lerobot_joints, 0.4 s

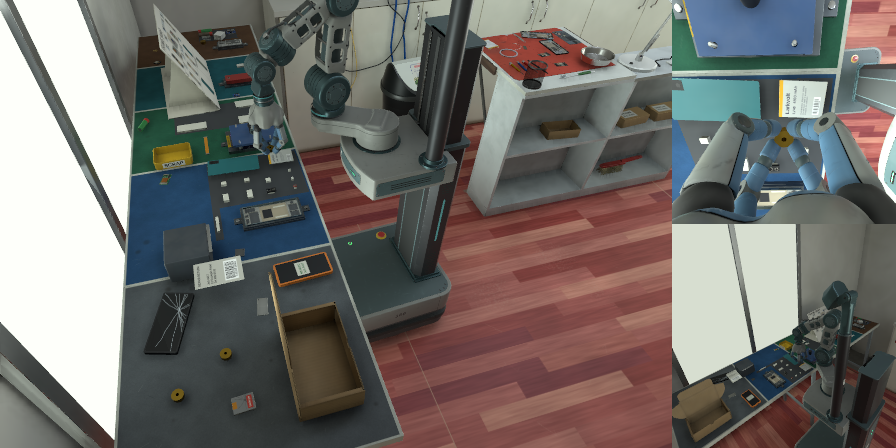R joints 35 -46 -16 145 0 51 -120, 400 -56 80, 0 0 -100, -65 76 1, 19, tips 0 -18 156, 19 0 156, 0 20 157, -19 0 156. Torso joints 580. Base. Camera 587 1128 933, -23 -66 -71, -95 33 0
{"j1.pos": 35.4, "j2.pos": -45.9, "j3.pos": -15.6, "j4.pos": 144.6, "j5.pos": -0.5, "j6.pos": 51.2, "j7.pos": -119.9, "grip.pos": 12, "thumb_x.pos": 0.0, "thumb_y.pos": -18.3, "thumb_z.pos": 156.4, "index_x.pos": 18.5, "index_y.pos": 0.0, "index_z.pos": 156.4, "middle_x.pos": 0.0, "middle_y.pos": 19.6, "middle_z.pos": 157.0, "ring_x.pos": -19.5, "ring_y.pos": 0.0, "ring_z.pos": 156.3, "t1.pos": 579.7, "forward.pos": 0.0, "left.pos": 0.0, "turn_left.pos": 0.0}

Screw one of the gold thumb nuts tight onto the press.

{"j1.pos": 60.2, "j2.pos": -58.2, "j3.pos": -8.2, "j4.pos": 138.4, "j5.pos": 0.4, "j6.pos": 50.2, "j7.pos": -132.5, "grip.pos": 2, "thumb_x.pos": 0.0, "thumb_y.pos": -0.3, "thumb_z.pos": 147.4, "index_x.pos": -8.9, "index_y.pos": 0.0, "index_z.pos": 139.4, "middle_x.pos": 0.0, "middle_y.pos": -10.4, "middle_z.pos": 139.1, "ring_x.pos": 7.0, "ring_y.pos": 0.0, "ring_z.pos": 140.0, "t1.pos": 580.2, "forward.pos": 0.0, "left.pos": 0.0, "turn_left.pos": 0.0}
